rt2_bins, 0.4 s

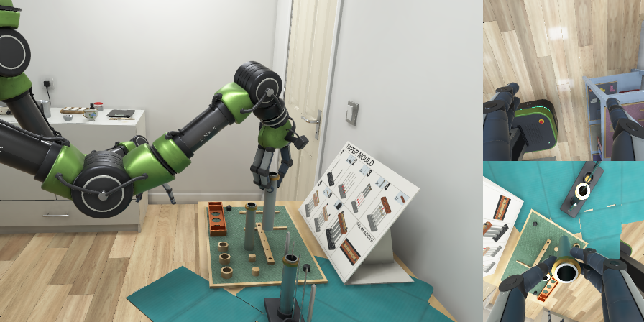R 742 -74 1098, 0 -1 -100, -82 -57 1, 17, tips 0 -16 144, 12 18 146, -12 18 146. L 441 594 749, 1 0 -100, 96 -28 1, 126, tips 0 75 145, 12 -74 147, -12 -74 147. Base. Camera 532 -807 1407, 17 93 -33, 98 -17 5

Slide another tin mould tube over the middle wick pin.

0 135 63 158 126 129 117 250 128 128 128 128 128 128 128 128 128 128 128 128 128 128 128 0 128 128 128 128 128 128 128 128 128 128 128 128
